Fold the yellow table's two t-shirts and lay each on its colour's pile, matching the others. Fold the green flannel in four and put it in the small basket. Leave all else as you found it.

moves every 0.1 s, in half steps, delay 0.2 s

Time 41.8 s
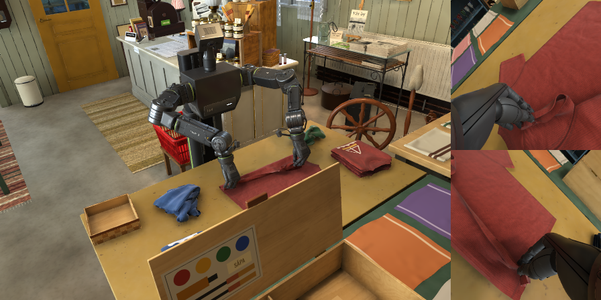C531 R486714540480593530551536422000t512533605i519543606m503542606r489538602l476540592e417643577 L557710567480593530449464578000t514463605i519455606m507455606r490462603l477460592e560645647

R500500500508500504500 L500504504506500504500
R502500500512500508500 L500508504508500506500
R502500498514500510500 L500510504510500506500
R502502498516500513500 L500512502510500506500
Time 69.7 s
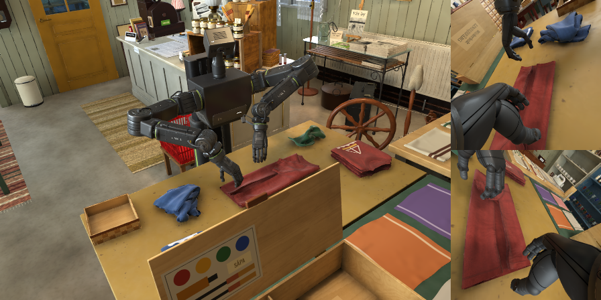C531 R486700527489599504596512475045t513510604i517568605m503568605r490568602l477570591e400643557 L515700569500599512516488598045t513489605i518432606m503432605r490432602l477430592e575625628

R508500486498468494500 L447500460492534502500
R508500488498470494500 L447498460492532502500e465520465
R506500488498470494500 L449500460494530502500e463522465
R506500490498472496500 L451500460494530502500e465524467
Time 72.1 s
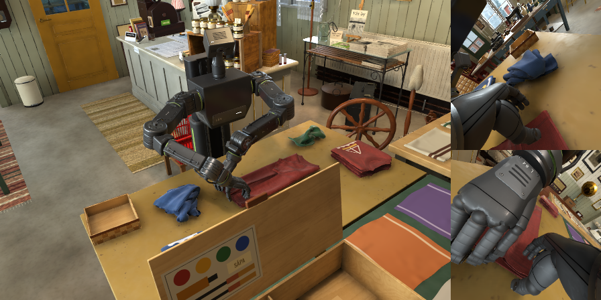C531 R491713518500600500589500545045t513510604i517568605m503568605r490568602l477570591e415655550 L478713539500600500579500561045t513489605i518432606m503432605r490432602l477430592e549661605

R500520504 L500518504e496528502
R500518504 L502518504e496526502
R500514504 L502516504e496522502
R500512502 L502512502
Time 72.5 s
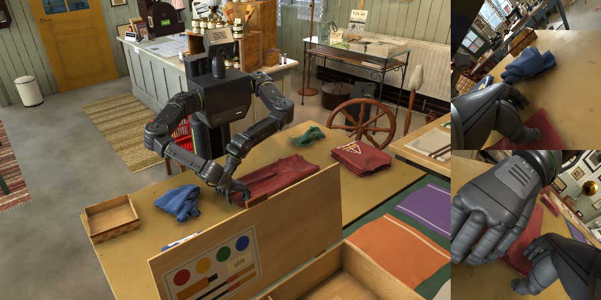C531 R491717518500600500589500545045t513510604i517568605m503568605r490568602l477570591e415656550 L478717539500600500579500562045t513489605i518432606m503432605r490432602l477430592e548665606

L500508502
hold
Rm500500501
R500504502i500500501
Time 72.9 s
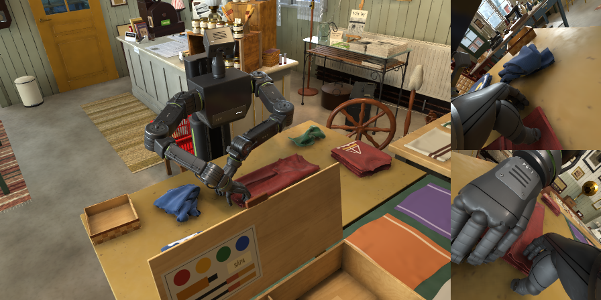C531 R491719518501600500589500545045t513510604i517568605m503568605r490568602l477570591e416657550 L478719539500600500579500562045t513489604i518432606m503432605r490432602l477430592e548668606

hold
Rt500504500i500497500m500498500r500497500l500496500 Lt500497500i500503500m500503500r500503500l500503500
R502504502t500506500i500495500m500495500r500495500l500494500 L504504504t500495500i500505500m500505500r500505500l500505500
R504504504i500495500r500495500l500494500 L506504504i500505500m500505500l500505500
R506504504t500504500i500495500m500495500r500495500l500494500 L506504506t500495500i500506500m500505500r500505500l500505500
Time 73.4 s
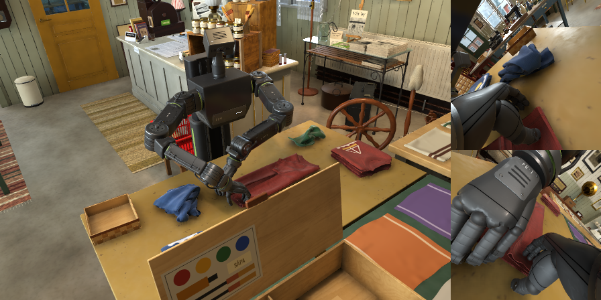C531 R491719518501600500589499545042t513512604i517567605m503567605r490567602l477568591e416657550 L478719539500600500579500562043t512489604i518433606m503433605r490433602l477432592e548668606

R506506504t500504500i500495500m500496500r500495500l500494500 L506504506t500496500i500506500m500505500r500505500l500505500
R506506504i500494500m500496500r500495500l500494500 L506504506t500496500i500506500m500505500r500505500l500505500
R506504504t500503500i500495500m500496500r500495500l500495500 L506504506t500496500i500506500m500505500r500505500l500505500
R506504504t500504500i500494500m500496500r500495500l500495500 L506504506t500496500i500506499m500505500r500505500l500505500
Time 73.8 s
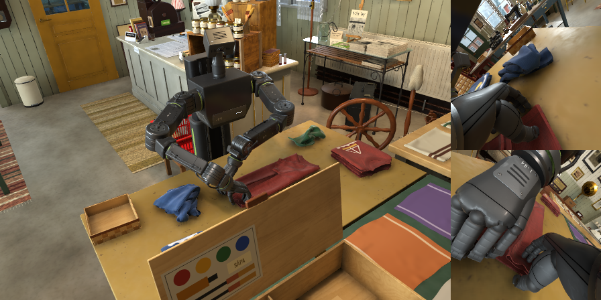C531 R493719519501600500589499545031t513518604i517562605m503561605r490560602l477560591e416657550 L479719540500600500579500562031t512484604i518441606m503440605r490440602l477438592e549668606

R506504504i500494500m500496501r500495500l500495500 L506504506t500496500i500507499m500505500r500505500l500505500
R506506506t500504500i500494500m500496501r500495500l500495500 L508504506m500505500r500505500l500505500
R506506506t500504500i500494500m500496500r500494500l501495500 L508504506t500497500i500504500m500505500r500505500l500505500
R506506504t500504500i500494500m500495500r500494500l501495500 L508504506t500497501i500504501m500505500r500505500l500505500
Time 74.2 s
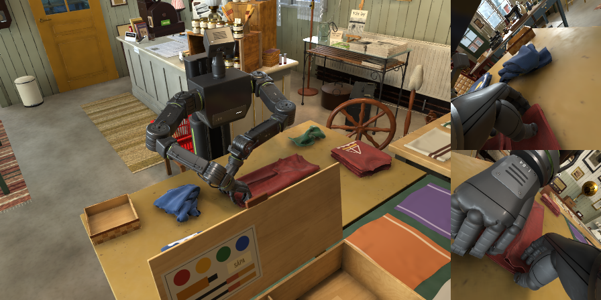C531 R494719519501600500589499545022t513521604i517557606m503556605r490555602l476553591e417657550 L480719541500600500579500562020t512480604i518449605m503446605r490446602l477445592e550668607

R506506504t500504500i500493499m500495500r500494500l500495500 L506504506t500497501m500505500r500505500l500505500
R506506504t500504500i500493499m500495500r500494500l500496500 L506504506t500497501i500506500m500506500r500505500l500505500
R506506504t500504500i500494500m500495500r500494500l500495500 L508504506t500496500i500507499m500506500r500505500l500505500
R506506504500500502500t499505500i500495500m500496500r500494499l500495500 L508504506t500495500i500508498m500506499r500505500l500505500
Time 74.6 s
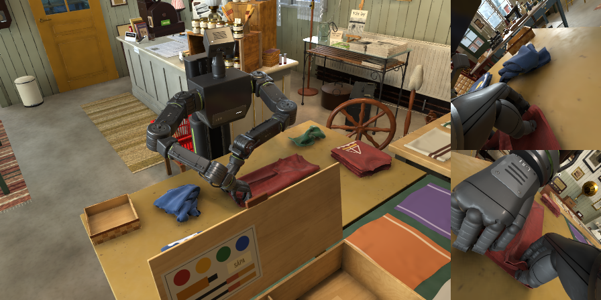C531 R495719520501600500589499545011t513526604i517550605m503550605r490547603l477547592e417657549 L481719542500600500579500562010t512475604i518452606m503452606r490452602l477451592e552668607

R506506504t499505500i500494500m500496501r500494499l500495500 L508504506t500495500i500507498m500506499r500505500l500505500
Rt500506500i500494499m500496500r500495500 Lt500495500m500506499r500506500l501505500
Rt500507499i500494498m500495500 Lt501492498m500503498r500505499
R500506502t500506499i500495498m500495500 Lt503476490i498515494m501508496r500504499
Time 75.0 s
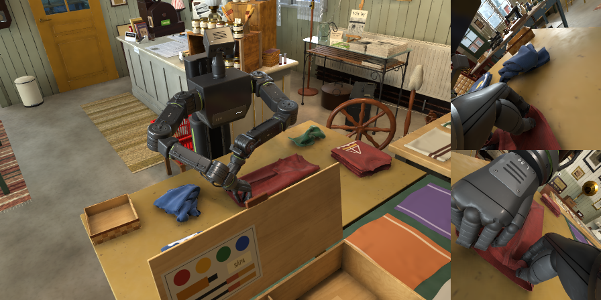C531 R496719521500600500589500545003t513529605i517544606m503545605r490540602l476541592e418657549 L482719542500600500579500562002t512471605i518456606m503457606r489457603l476457592e553668608

Rt499504499i500499500m500495500 Lt505463479i497523488m502512493l500501500
Rt500513496i500495499m500498499 Lt507460474i497526486m502514492
Rt502529487i499487494m501494496
Rt505542476i498479489m501490494 Lt507460474
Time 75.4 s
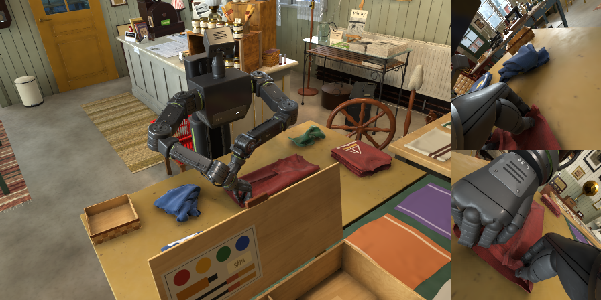C531 R496719521500600500589500545001t513528606i518542606m503541606r490538602l477540592e418657549 L482719542500600500579500562000t512470605i517457606m502458606r489461602l477460592e553668608

Rt506544472i498477487m501489493 Lt506459474m503514492
Ri500477487
Lm503515492
Li496526485m503515492
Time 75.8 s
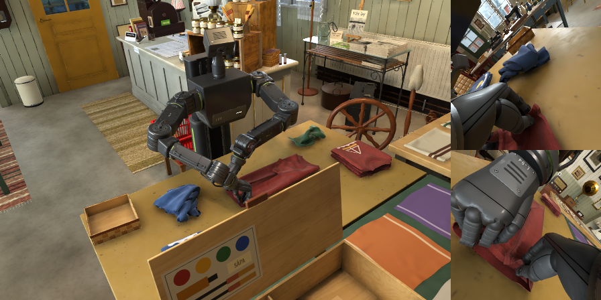C531 R496719520500600500589500545000t514531605i517543606m506542605r490538602l477540592e418657549 L482719542500600500579500562000t512469604i518457606m502457606r489461602l477460592e554668608

hold
R500500504 L502498502
R500484504500500502500 L502482504498500502500
R502466504498500504500 L504464506498500504500
R506450506 L506452508496500506500
R510444510 L508446510496500506500
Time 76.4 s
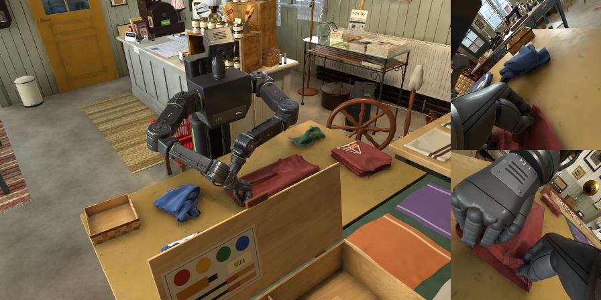C531 R496718521499600500589500545000t514531605i518543606m505543605r490538602l477540592e418657549 L482717542499600500579501562000t513469605i518457606m503458607r489462602l477460592e554668608

R512444510498502502500e508470498 L512446510496500506500
R514444510498502504500 L514446510498500506500
R518444513498502504500 L520446513498500506500
R523444517498500504500 L523444517496500506500
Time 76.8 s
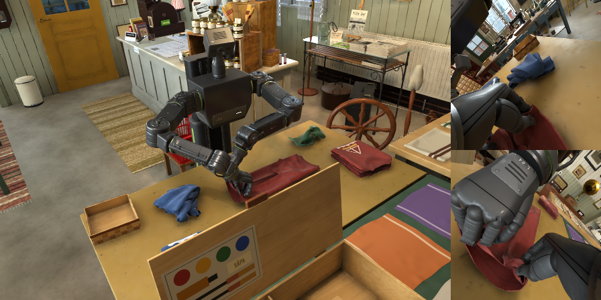C531 R498708522498600499590502544000t514531605i518543606m505543605r490538602l477540592e418653549 L484708543496600497579505562000t513469605i518457606m503458607r489462602l477460592e558664609

R527444521498500504500 L527444521496500506500e537476519
R533444523498502504500 L531444525496500506500e539476521
R537446527498502504500 L537444527496500508500e545480528
R541446531498502504500 L541446529496500508500
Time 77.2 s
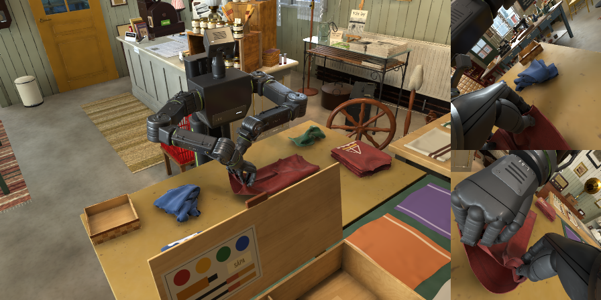C531 R502698524495600497590505544000t514531605i518543606m505543605r490538602l477540592e420647549 L488698546492600495578509561000t513469605i518457606m503458607r489462602l477460592e564661612

R547448534498502504500e536466501 L547448534496500508500
R551450536496502504500 L551450536496502508500
R557454538 L557454540496502508500
R561458542496500504500 L561458542496500508500
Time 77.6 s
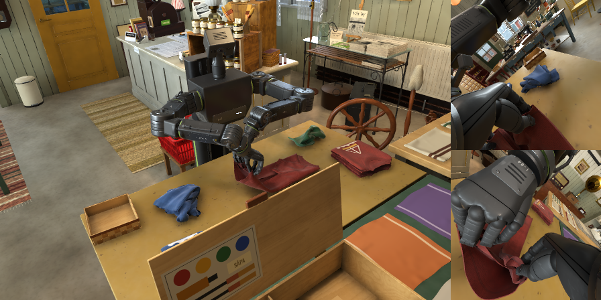C531 R509689529493600496590508543000t514531605i518543606m505543605r490538602l477540592e425642549 L495689551487599492578515561000t513469604i518457606m503458607r489462602l477460592e572657617

R565462544498502504500 L565464544496500508500
R566466546498502504500e562470508 L568468546496500508500
R570472548498502504500 L572474548496500508500
R572476548496502504500 L572478548496500508500
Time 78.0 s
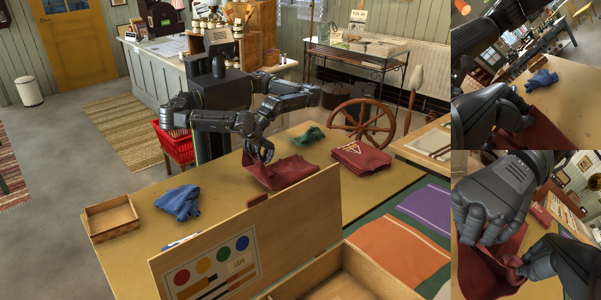C531 R519682535490599494590511542000t514531605i518543606m505543605r490538602l477540592e433636550 L505682557483598489577520561000t513469604i518457606m503458607r489462602l477460592e582657626

R572486550496502504500 L572486550496500508500
R572492550496502504500 L574492551496500508500e543516580
R572496550 L574498551496500508500e537516579
R572500550498502504500 L572500548496502508500e533520581
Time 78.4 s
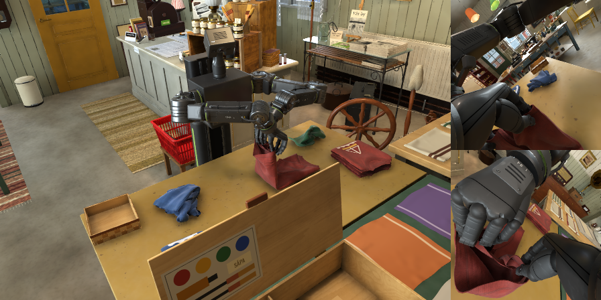C531 R533678544487599493590515540000t514531605i518543606m505543605r490538602l477540592e445632552 L519678566478596486576526560000t513469604i518457606m503457607r489462602l477460592e592659639

R570506548496502504500 L570508548496502508500e525522577
R566514546 L568514546496500508500
R565520544496500502500 L565520544498500508500
R561524542498500502500e569508530 L561524542498500508500
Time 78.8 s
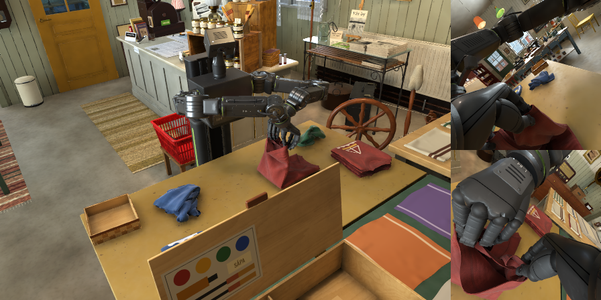C531 R547679553484598491590518539000t514531605i518543606m505543605r490538602l477540592e458630555 L533678574473595483574532559000t513469604i518457606m503457607r489462602l477460592e598662654

R557528540498502504500e567510532 L557528540496500508500
R553530538496502504500 L555532538496500506500
R549534536 L551534534496500506500
R545536532496502502500 L545538532498500506500
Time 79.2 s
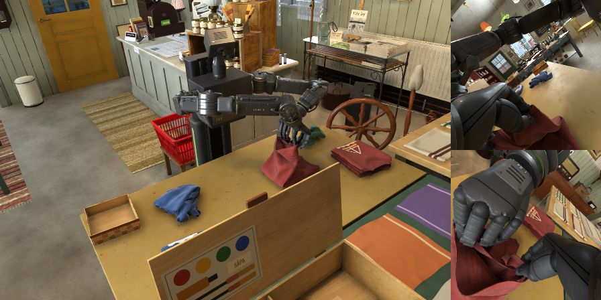C531 R557682559482598490590520538000t514531605i518543606m505543605r490538602l477540592e471631560 L543682581468593481573537558000t513469604i518456606m503457607r489462602l477460592e601667668

R539538527 L539540527496500506500
R535540527498502502500e545542522 L537542525496500506500
R531542523498502502500e541552517 L533542523496500506500
R527544521498500504500e535554519 L527544521498500506500
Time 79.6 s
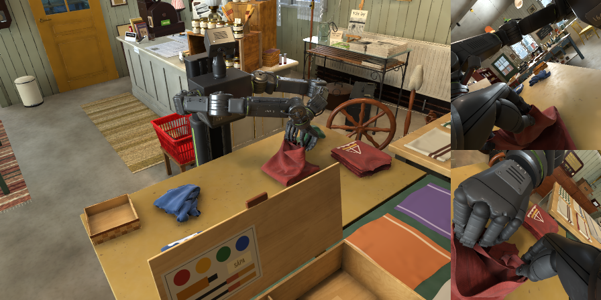C531 R566690565480597488590523537000t514531605i518543606m505542605r490538602l477540592e480635565 L552690587464591478571542557000t513469604i518456606m503457607r489462602l477460592e601670678

R523544517496500502500e533552517 L523544519498500506500
R519544517496502502500e529550517 L519546517498500506500
R516546515498502502500e525548517 L518546513498500506500
R512542512498502502500e523540517 L514542510496500504500
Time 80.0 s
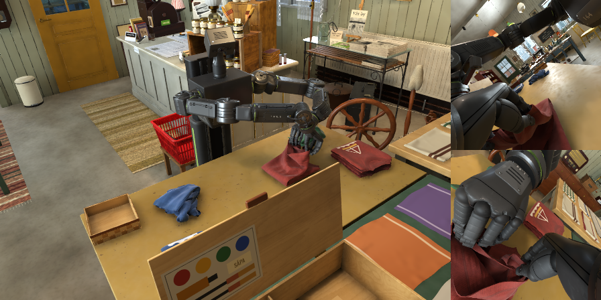C531 R572698568478597487590526536000t514531605i518543606m505542605r490538602l477540592e487643568 L558698591460589476569546556000t513469604i518456606m503457607r489462602l477460592e600672685

R506528508e514528510 L508528506498500502500
hold
hold
hold
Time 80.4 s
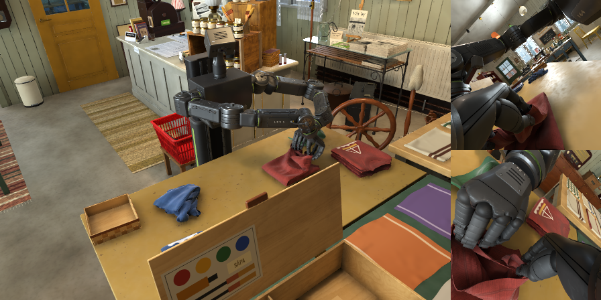C531 R574705570476596486590527535000t514531605i518543606m505542605r490538602l477540592e490650571 L560704592458587475568549555000t513469604i518456606m503457607r489462602l477460592e599675687

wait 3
R496498500 L496496500
R494498500 L494496500
hold
hold
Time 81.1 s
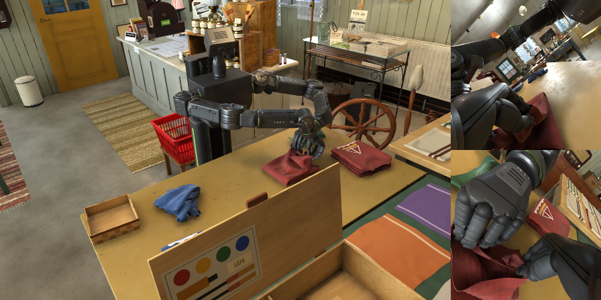C531 R574705570476596486590527535000t514531605i518543606m505542605r490538602l477540592e490651571 L560705592458587475568548555000t513469604i518456606m503457607r489462602l477460592e599675687

hold
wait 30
R498504502 L500506502
R500512502 L502514502
R502520504e510528506 L502520504
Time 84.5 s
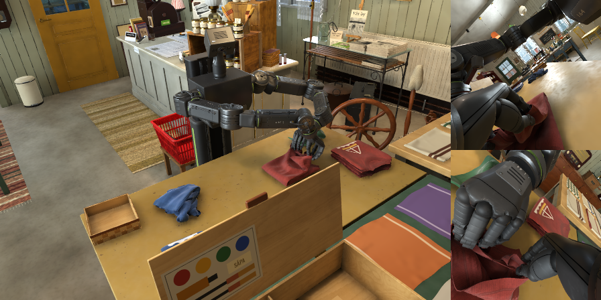C531 R574705570476596486590527535000t514531605i518543606m505542605r490538602l477540592e490651570 L560705592458587475568548555000t513469604i518456606m503457607r489462602l477460592e599675687

R502524504 L504524504
R502526502 L504524506
R502526502 L504524506
R502522504 L504522506
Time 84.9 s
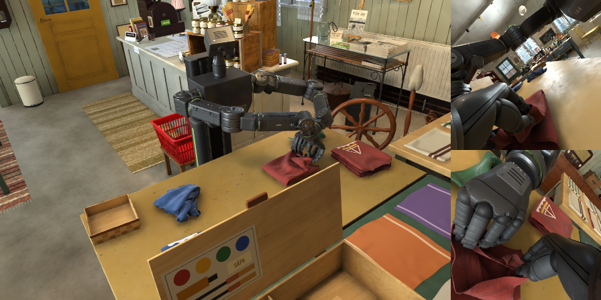C531 R575709571476596486590527535000t514531605i518543606m505542605r490538602l477540592e491654571 L561708592458587475568549555000t513469604i518456606m503457607r489462602l477460592e599675688

R502518504 L504520504
hold
R498506502
hold
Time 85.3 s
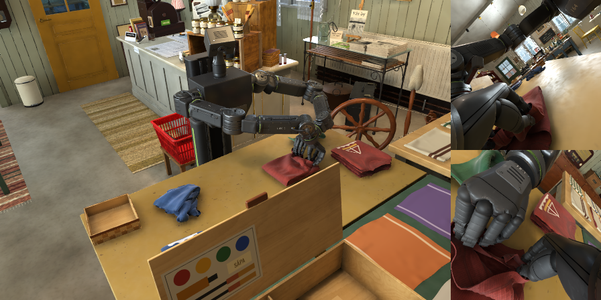C531 R576713571476596486590527535000t514531605i518543606m505542605r490538602l477540592e492657572 L562713593458587475568549555000t513469604i518456606m503457607r489462602l477460592e599677688

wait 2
Lt506460475
R496496500t504537478i498481490m499491495r499503500l499502501 Lt505465479i497522488m502512492r500497501l499498500
Rt501517492i500498498m498503499r499513502l498509501 Lt502484493i499506497m501499497r500493500l498491501
R498494502t499493499i500513500m499512500r499518501l499518501 L498496502t500507500i499489500m501488500r499481501l498481501
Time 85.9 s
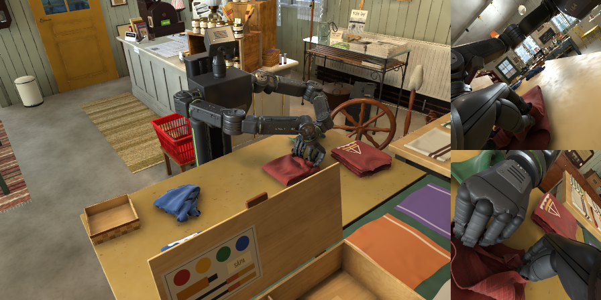C531 R576713571476596486590527535000t514531605i518543606m505542605r490538602l476540592e492658572 L562713593458587475568548555000t513468604i518456606m503457607r489462602l477460592e598677688

Rt499485500i500516500m499516500r500516500l501518500 L498494502t500515500i499484499m501485499r499480500l500482500
R498494502t498481500i499517499m499516500r501509499 L498492502t500518501i499483499m501485499r501486500
Rt499489500i500509499m499508500r501507499l501506499 Lt500511500i500491499m500491499r501493499l501494499
R498494502t500497500i500503500l501503499 L498494500t500503500i500498500m500497500l501496499
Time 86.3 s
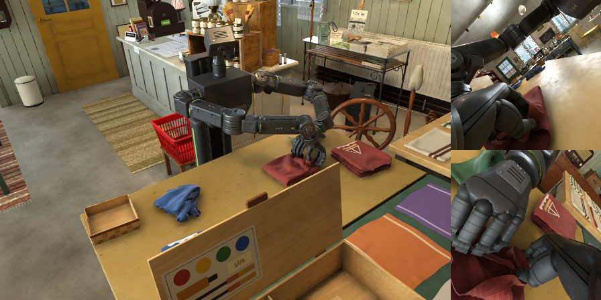C531 R576713571476596486590527535020t513523604i518556606m504556605r489556603l476559593e492657573 L562712593458587475568548555020t513477604i517444606m503444606r489442603l475442593e599677688

R498494502i500499500 L498494500
L500494502l501499500
Ri500499500 L500494502
R496496500 L498494502
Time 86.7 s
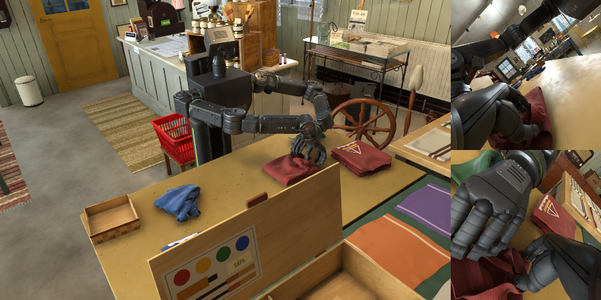C531 R576712571476596486590527535032t513517604i518561605m503562605r490561602l477563592e492657573 L562711593458587475568548555032t513483604i517439605m503439605r490438602l476437592e599677688

R498494500
hold
L498498500
R496498502
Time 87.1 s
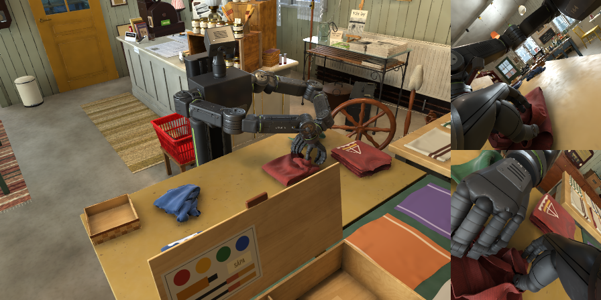C531 R576712571476596486590527535031t513517604i518561605m503562605r490561602l477563592e492657573 L562711594458587475568548555031t513483604i517439605m503439605r490438602l477437592e599676689

hold
hold
R496482500502500496500 L494484498502500494500
R496468498504500492500 L492470496506500490500
R494456496506500488500 L488460494509500484500
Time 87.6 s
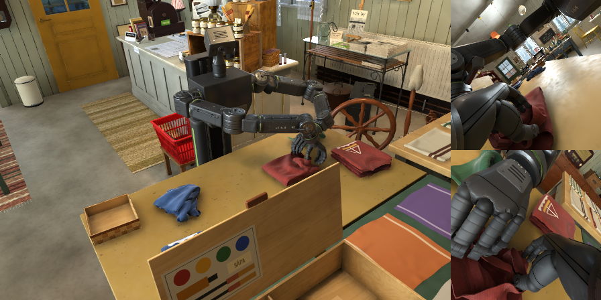C531 R576711571476596486590527535031t513517604i518561605m503562605r490561602l477563592e492657573 L562711594458587475568548555031t513483604i517439605m503439605r490438602l477437592e599676689

R492456494509500484500 L486460492511500482500
R490460494511500484500 L484464489511500482500
R488468492511500482500 L482470489513500480500
R484480489511500482500 L478480487513500478500
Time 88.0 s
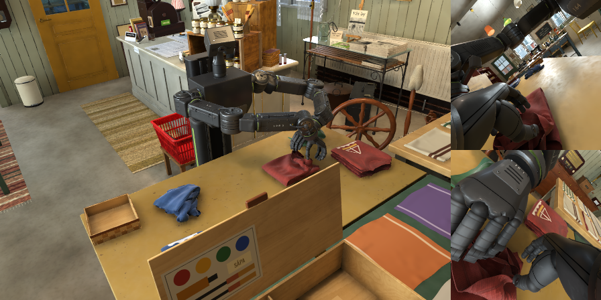C531 R576706571481598488591522535031t513517604i518561605m503562605r490561602l477563592e489655569 L562706593464591478571542557031t513483604i517439605m503439605r490438602l477437592e600673687

R476490487511500484500 L475488483513500476500e507482456
R467496481511500484500e449510462 L467496479515500474500
R461500475511500484500 L463498477515500474500
R453502470511500482500 L459500475515500474500
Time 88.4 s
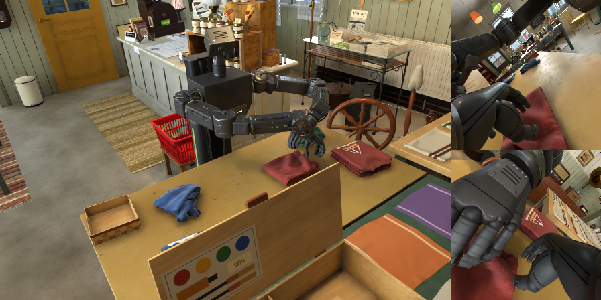C531 R574701569493600495593508536031t513517604i518561605m503562605r490561602l477563592e482655563 L558702590477596486576526560031t513483604i517439605m503439605r490438602l477437592e601670681

R451504470511500484500 L459500475515500474500
R455506472511500484500 L465502479515500474500
R463508479511500484500 L471504483515500474500
R474510487511500484500 L478506489515500476500
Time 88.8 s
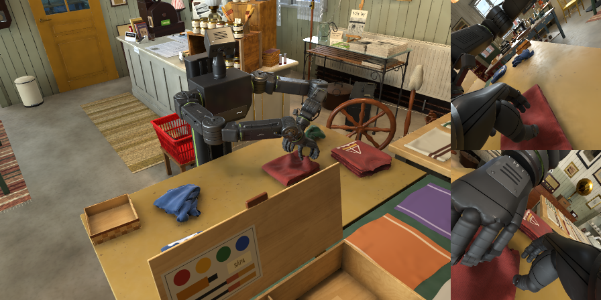C531 R567702564503600502593496536031t513517604i518561605m503562605r490561602l477563592e470658556 L552702586493600496579508561031t513483604i517439605m503439605r490438602l477437592e601668669

R482514491511500484500 L486510494513500478500
R488522496511500484500 L492518498513500480500
R492532498511500484500 L496530500511500480500
R494538498511500484500 L498538500511500482500e495492476
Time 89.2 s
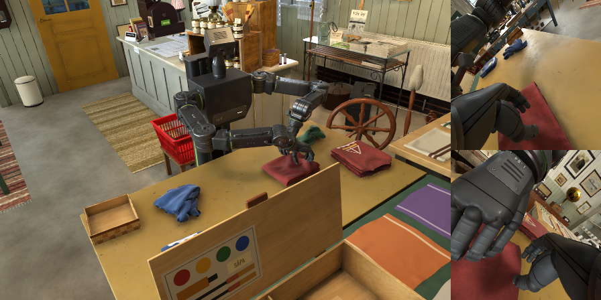C531 R563703561512599507592486536031t513517604i518561605m503562605r490561602l477563592e462664553 L549703584506600504579492561031t513483604i517439605m503439605r490438602l477437592e599666659

R496538498509500484500 L500540502509500484500e495486478
R496528500 L502526502e496488486
R496512502502502494500 L500512504502500494500e498496494
Le500498498
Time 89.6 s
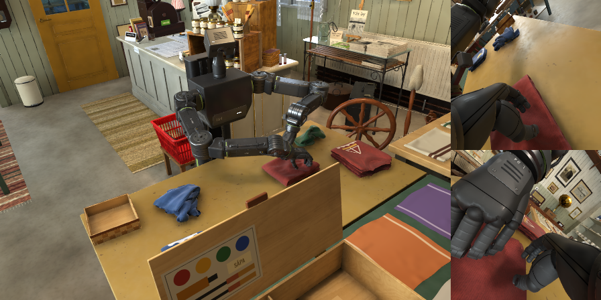C531 R562710561523596514590474535031t513517604i518561605m503562605r490561602l477563592e458672553 L549710584519598512577478560031t513483604i517439605m503439605r490438602l477437592e598664654

R498500502
hold
hold
hold
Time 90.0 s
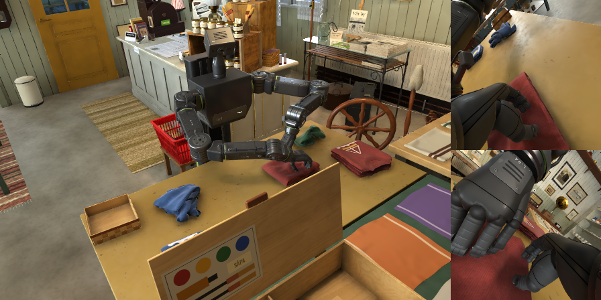C531 R562712561525596515590471534031t513517604i518561605m503562605r490561602l477563592e457674553 L549711584521597513576476560031t513483604i517439605m503439605r490438602l477437592e598664654

hold
hold
R500498502
hold
hold
R498498502
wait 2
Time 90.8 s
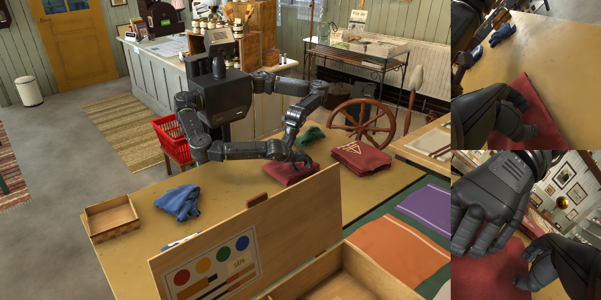C531 R562712561525596515590471534031t513517604i518561605m503562605r490561602l477563592e457674553 L549711584521597513576476560031t513483604i517439605m503439605r490438602l477437592e598664654

hold
R486484494498500502500 L496490498500502502500t500502500i500498500m500498500r500498500l500497500
R477472483496502504500e484472489 L494480494498502506500t500508500i500492500m500492500r500492500l501494500
R467460477496506506500 L492472492496502508500t500513500i500487500m500487500r500487500l500488499
R465458475496506508500 L490470492496502508500t500512500i500489500m500488500r500489500l500489499
R463458475494506508500 L490468490496502508500
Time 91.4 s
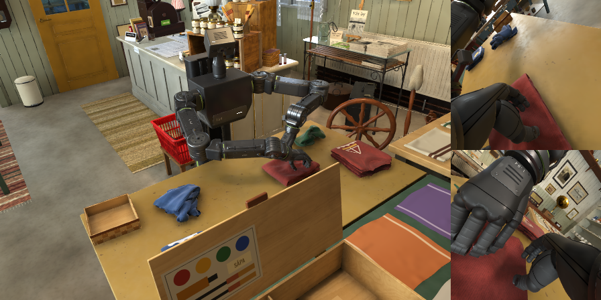C531 R560709559524596513590473533031t513517604i518561605m503562605r490561602l477563592e456672552 L549709584519597512577478560041t513487604i517434606m503434606r489433602l477432592e598663654

R461458473494506508500 L490470490496502508500
R459460473494506508500 L490472490496500508500
R455460470494506508500 L490474490496500510500
R453462468494508508500 L488478488496502510500
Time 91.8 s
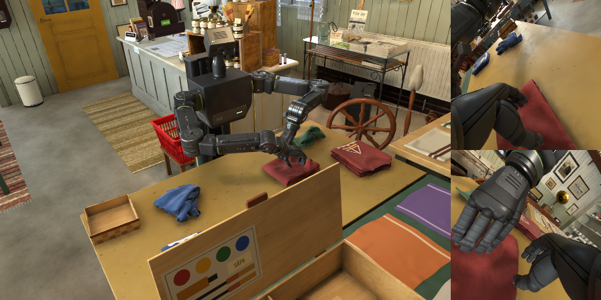C531 R553701554520598509593478530031t513517604i518561605m503562605r490561602l477563592e450666550 L547704582514599509579483559060t512497604i517425606m503424605r489425602l477423591e598662653

R449464468494508510500 L488484488494502510500
R445466466496510508500e460466493 L488492486
R441470468498512506500e452472494 L488496486498502504500e496508490
R437470466500516504500 L486498486498502502500e493502482
